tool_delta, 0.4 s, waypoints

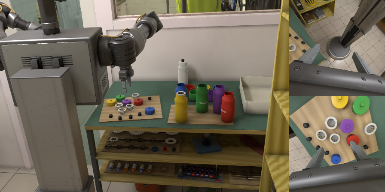R -148 684 1636, 0 100 -1, 25 1 97, 75. L -424 541 1429, 37 77 -53, -82 0 -57, 95. Base. Camera 830, -3 41 91, 100 7 0

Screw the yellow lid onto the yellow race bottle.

R629540582499501441500 L500500500500500500500 B500500500
